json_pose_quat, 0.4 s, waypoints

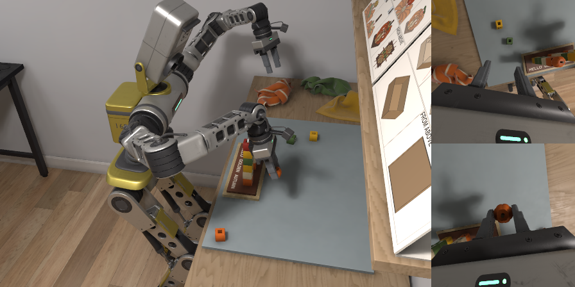R 474 -210 196, 34 0 -94, 0 -100 0, 35. L 408 276 297, 34 -16 -93, -42 -91 0, 48. Base. Camera 549 -1208 1027, -20 78 -59, 97 22 -4
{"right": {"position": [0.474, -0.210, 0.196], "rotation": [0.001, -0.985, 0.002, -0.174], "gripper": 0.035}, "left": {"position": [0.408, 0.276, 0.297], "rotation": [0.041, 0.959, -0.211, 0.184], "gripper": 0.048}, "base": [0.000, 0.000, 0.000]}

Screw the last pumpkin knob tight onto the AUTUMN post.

{"right": {"position": [0.421, -0.149, 0.251], "rotation": [-0.002, -0.985, 0.002, -0.173], "gripper": 0.025}, "left": {"position": [0.408, 0.276, 0.298]}}
